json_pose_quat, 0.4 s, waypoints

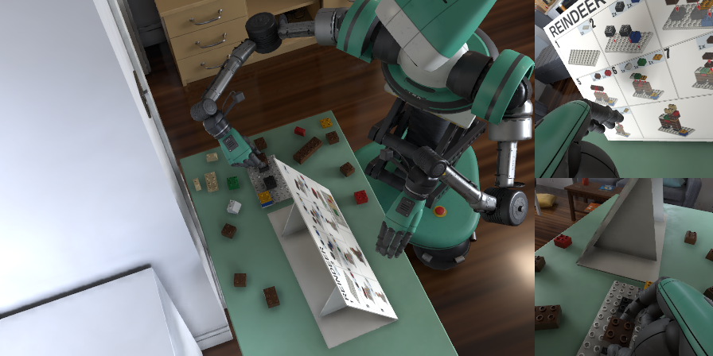R 506 -300 61, -42 28 -86, 55 83 0, 13, tips 15 29 124, 15 69 125, 7 45 63, -10 43 56, -22 42 51. L 544 155 151, 0 0 -100, -100 0 0, 96, tips 15 12 123, 21 -106 124, 4 -106 125, -13 -107 122, -28 -104 102. Base. Camera 1229 416 1546, -39 -37 -84, -59 80 -8
{"right": {"position": [0.506, -0.300, 0.061], "rotation": [0.250, -0.279, -0.924, -0.077], "gripper": 0.013, "thumb": [0.015, 0.029, 0.124], "index": [0.015, 0.069, 0.125], "middle": [0.007, 0.045, 0.063], "ring": [-0.010, 0.043, 0.056], "little": [-0.022, 0.042, 0.051]}, "left": {"position": [0.544, 0.155, 0.151], "rotation": [0.000, 0.707, -0.707, 0.000], "gripper": 0.096, "thumb": [0.015, 0.012, 0.123], "index": [0.021, -0.106, 0.124], "middle": [0.004, -0.106, 0.125], "ring": [-0.013, -0.107, 0.122], "little": [-0.028, -0.104, 0.102]}, "base": [0.000, 0.000, 0.000]}

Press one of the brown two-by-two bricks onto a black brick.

{"right": {"position": [0.504, -0.301, 0.050], "rotation": [0.262, -0.272, -0.922, -0.086], "gripper": 0.001, "thumb": [0.019, 0.067, 0.106], "index": [0.022, 0.029, 0.106], "little": [-0.021, 0.042, 0.051]}, "left": {"position": [0.544, 0.156, 0.150]}, "base": [0.000, 0.000, 0.001]}
